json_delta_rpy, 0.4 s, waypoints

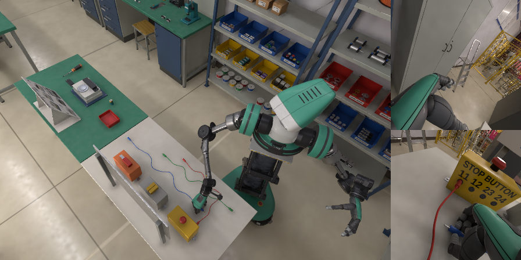R 498 -306 -4, 4 14 -99, 92 -38 -2, 3, tips 18 33 106, 19 58 108, 6 43 74, -10 40 66, -21 39 60. L 477 290 491, 57 -72 -41, -76 -65 9, 96, tips 15 12 123, 21 -106 124, 4 -106 125, -13 -107 122, -28 -104 102. Base. Camera 1002 -229 1566, -56 -18 -81, -36 93 5

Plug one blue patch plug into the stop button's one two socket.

{"right": {"position": {"x": 0.0, "y": -0.1, "z": -0.6}, "grip": 0.00, "thumb": {"thumb_x": 2.3, "thumb_y": 17.2, "thumb_z": -10.2}, "index": {"index_x": 3.3, "index_y": -15.8, "index_z": -10.1}, "middle": {"middle_x": 0.0, "middle_y": 0.0, "middle_z": -4.1}, "ring": {"ring_x": 0.0, "ring_y": 0.0, "ring_z": -4.0}, "little": {"little_x": 1.0, "little_y": 0.0, "little_z": -3.1}}, "left": {"position": {"x": 0.3, "y": 0.1, "z": -0.2}}}
